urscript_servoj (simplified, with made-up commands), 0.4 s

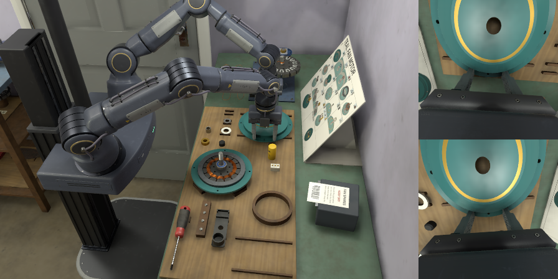R joints -25 76 5 49 -25 67 -51, 585 76 35, 0 -1 -100, 100 0 0, 60. L joints 14 55 17 72 -41 60 -71, 586 249 36, 0 1 -100, -100 0 0, 60. Torso joints 530. Base. Camera 605 -986 958, -15 74 -66, 99 15 -6
right: servoj([-0.4295, 1.3279, 0.0859, 0.8501, -0.4427, 1.1695, -0.8915])
right: rq_move(115)
left: servoj([0.2417, 0.9599, 0.2923, 1.2601, -0.7129, 1.0419, -1.2449])
left: rq_move(117)
set_torso([0.530])
set_base([0.000, 0.000, 0.0000])

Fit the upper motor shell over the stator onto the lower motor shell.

right: servoj([-0.4430, 1.3398, 0.0910, 0.8310, -0.4359, 1.1686, -0.8823])
left: servoj([0.2274, 0.9667, 0.2974, 1.2605, -0.7059, 1.0409, -1.2322])
set_base([0.000, 0.000, 0.0001])
